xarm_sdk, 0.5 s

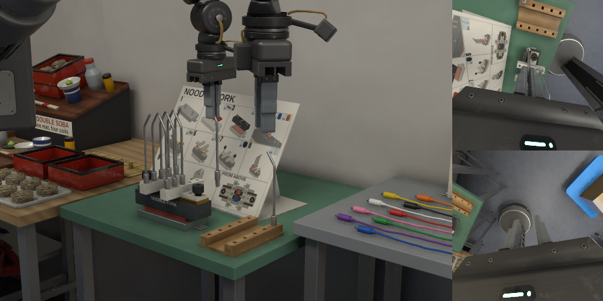R 440 -401 351, -1 0 -100, -17 -99 0, 28. L 526 105 268, 1 -1 -100, -88 -48 -1, 4. Base. Camera 65 -1295 549, 32 92 -24, 94 -33 0
right.set_servo_cartesian([440.0, -401.0, 351.0, -179.9, 0.3, -9.9])
right.set_gripper_position(215)
left.set_servo_cartesian([526.0, 104.8, 268.0, -179.7, -0.5, -61.2])
left.set_gripper_position(33)
base.move(0.0, 0.0, 0.0)

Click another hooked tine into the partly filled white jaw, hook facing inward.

right.set_servo_cartesian([440.3, -401.5, 350.7, -179.9, 0.3, -9.9])
left.set_servo_cartesian([483.6, 168.2, 274.8, -180.1, -0.1, -61.8])
left.set_gripper_position(2)
base.move(-0.1, 0.0, 0.0)
